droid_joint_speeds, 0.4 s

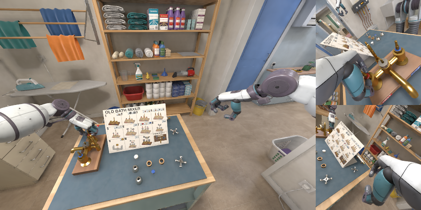R joints 92 97 -80 128 90 -55 5, 476 -421 334, 0 2 -100, 90 44 1, 18, tips 24 31 133, 26 85 135, 9 55 92. L joints 86 55 -94 76 126 -72 -94, 666 357 109, 1 -1 -100, 22 98 -1, 12, tips 24 -34 133, 26 -79 135, 8 -54 93. Torso joints 562. Base. Camera 123 -15 708, 79 -15 -59, -18 -98 0

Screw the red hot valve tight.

[0.00, 0.00, 0.00, 0.00, 0.00, 0.00, 0.00, 0.85, 0.000, 0.000, 0.000, 0.000, 0.000, 0.000, 0.000, 0.000, 0.000, 0.10, -0.42, -0.13, -0.31, -0.40, -1.00, -1.55, 1.00, 0.003, -0.025, -0.012, 0.005, 0.029, -0.013, 0.001, 0.003, -0.009, 0.001, 0.000, 0.000, 0.000]
